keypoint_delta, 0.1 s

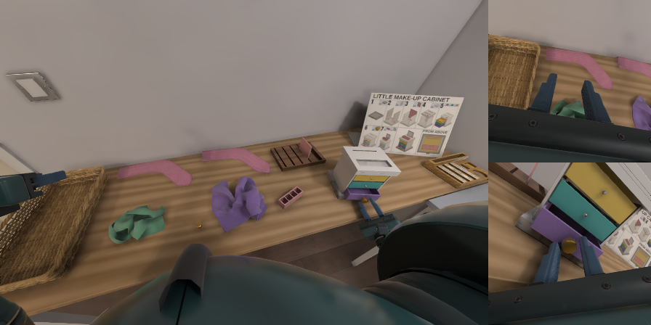R 471 547 340, 5 1 100, 63 -78 -3, 29. L -456 286 247, -13 55 82, 99 0 16, 38. Base. Head -15 44. Camera 587, 0 69 72, 100 0 0

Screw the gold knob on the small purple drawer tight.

R500501500508487500491510501 B500500500 E501500
